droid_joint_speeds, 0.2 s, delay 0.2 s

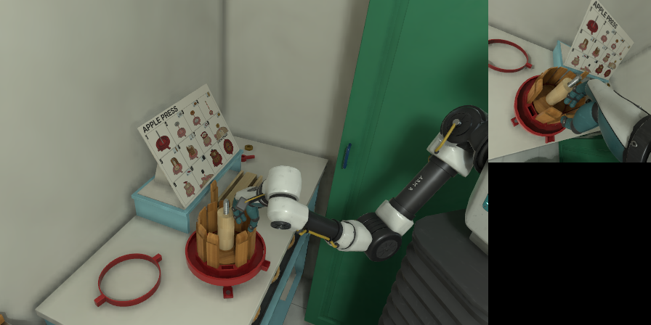R joints 29 -2 95 -39 -104 54, 498 -320 1054, 1 -3 -100, 34 -94 3, 26, tips 15 26 124, 24 67 125, 6 67 125, -10 40 67, -21 39 60. Torso joints 453. Base. Camera 729 379 1727, -25 -80 -55, -96 28 3

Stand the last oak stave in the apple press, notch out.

[0.02, 0.88, -0.22, 1.02, 0.13, -0.02, 0.73, 0.000, 0.000, 0.000, 0.000, 0.000, 0.000, 0.000, 0.000, 0.000, 0.000, 0.000, 0.000, 0.000, 0.000, 0.000, 0.000, 0.000, 0.000, 0.00]
